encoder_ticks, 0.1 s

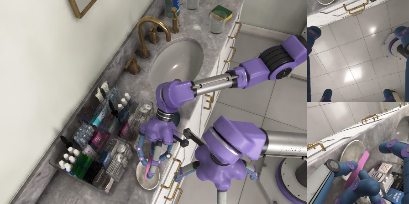R joints 51 4 48 53 -80 42, 892 -188 68, 53 42 -73, 81 -50 31, 11, tips 0 -14 179, 72 0 179, -1 16 180, 26 0 113. L joints 71 -23 39 49 -144 143, 738 -15 201, 0 0 -100, -38 -92 0, 195, tips 0 110 179, 110 0 179, 0 -110 179, -110 0 179. Camera 922 165 1002, -12 -53 -84, -92 38 -10
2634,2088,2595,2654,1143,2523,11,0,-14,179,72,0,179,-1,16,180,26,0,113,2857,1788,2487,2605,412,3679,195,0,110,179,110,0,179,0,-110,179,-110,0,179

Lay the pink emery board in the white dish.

2694,2073,2490,2604,1168,2508,0,0,-12,179,73,0,179,-1,13,179,26,0,114,2856,1788,2488,2606,411,3680,195,0,110,179,110,0,179,0,-110,179,-110,0,179
